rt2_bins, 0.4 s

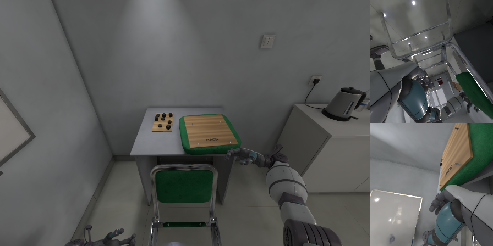R 727 -252 871, -55 78 30, 75 62 -24, 56, tips 21 20 153, 30 96 154, 5 97 155. L 502 289 565, 22 -78 58, 11 61 78, 56, tips 21 -20 153, 30 -96 154, 6 -96 154. Base. Head 0 35. Camera 202 0 1463, 81 0 -58, 0 -100 0

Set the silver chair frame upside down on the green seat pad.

0 127 128 124 128 129 128 134 128 128 128 128 128 128 128 128 128 127 128 124 128 128 129 134 128 128 128 128 128 128 128 128 128 128 128 128 128 128
